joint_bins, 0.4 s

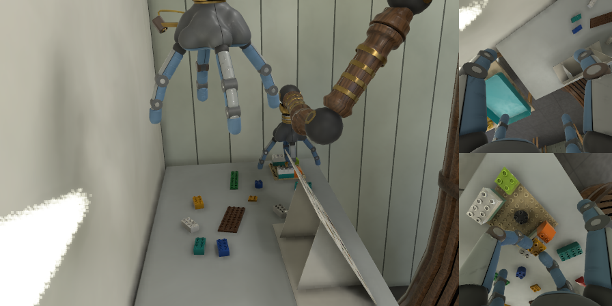R joints -15 41 111 111 143 93 -1, 295 -613 60, 0 0 -100, 22 98 0, 25, tips 0 -21 163, 116 0 177, 0 23 163, -116 0 176. L joints 32 98 -83 82 97 -98 141, 773 152 551, 0 0 -100, 0 -100 0, 195, tips 0 110 179, 110 0 179, 0 -110 179, -110 0 179. Torso joints 485. Camera 964 912 769, -25 -90 -37, -96 28 -5

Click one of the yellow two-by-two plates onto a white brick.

126 128 131 129 130 126 129 13 128 128 128 128 128 128 128 128 128 128 128 128 128 128 128 128 128 128 128 255 128 128 128 128 128 128 128 128 128 128 128 128 128
